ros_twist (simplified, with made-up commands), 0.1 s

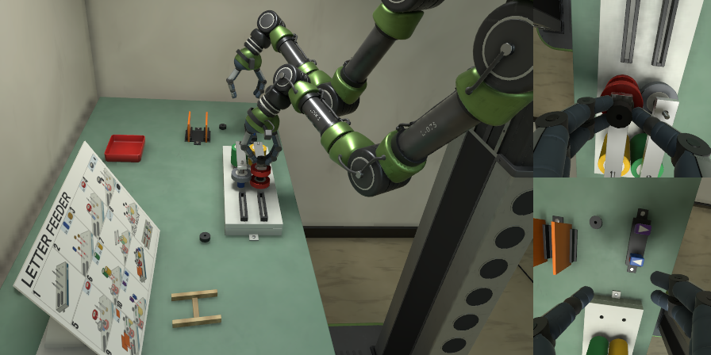R 402 -621 178, 0 0 -100, -97 -25 0, 62, tips 0 -40 145, 12 39 147, -12 39 147. L 376 -270 136, -4 -1 -100, 100 2 -5, 19, tips 0 18 145, 12 -18 146, -12 -19 147. Base. Camera 513 773 773, -13 -82 -55, -99 9 9

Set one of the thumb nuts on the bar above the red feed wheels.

right_twist: {linear: {x: 0.000, y: 0.000, z: 0.000}, angular: {x: 0.00, y: 0.00, z: 0.00}}
right_gripper: {position: 0.063}
right_thumb: {thumb_x: 0.000, thumb_y: 0.000, thumb_z: 0.000}
right_index: {index_x: 0.000, index_y: 0.000, index_z: 0.000}
right_middle: {middle_x: 0.000, middle_y: 0.000, middle_z: 0.000}
left_twist: {linear: {x: 0.002, y: -0.001, z: 0.009}, angular: {x: 0.05, y: 0.03, z: -0.04}}
left_gripper: {position: 0.004}
left_thumb: {thumb_x: 0.000, thumb_y: 0.000, thumb_z: 0.000}
left_index: {index_x: 0.000, index_y: 0.000, index_z: 0.000}
left_middle: {middle_x: 0.000, middle_y: -0.001, middle_z: -0.011}
cmd_vel: {linear: {x: 0.000, y: 0.000}, angular: {z: 0.00}}
